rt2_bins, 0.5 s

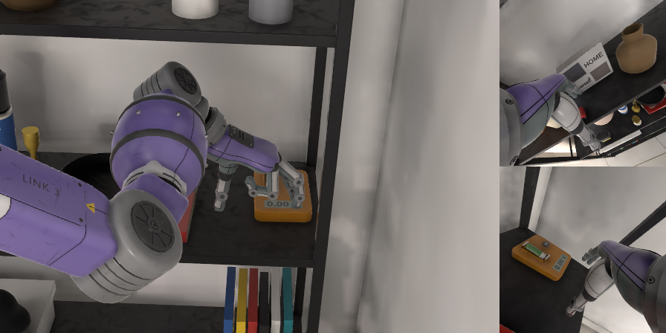R 467 -546 64, 3 -12 -99, 4 -99 12, 96, tips 15 -9 124, 24 103 125, 6 103 126, -10 41 66. L 415 -65 405, 0 0 -100, -100 0 0, 96, tips 15 12 123, 21 -106 124, 4 -106 125, -13 -107 122. Camera -465 -531 707, 85 0 -53, 2 -100 3

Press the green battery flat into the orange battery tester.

0 106 129 127 128 128 128 0 128 128 128 128 128 128 128 128 128 128 128 128 128 128 128 128 128 128 0 128 128 128 128 128 128 128 128 128 128 128 128
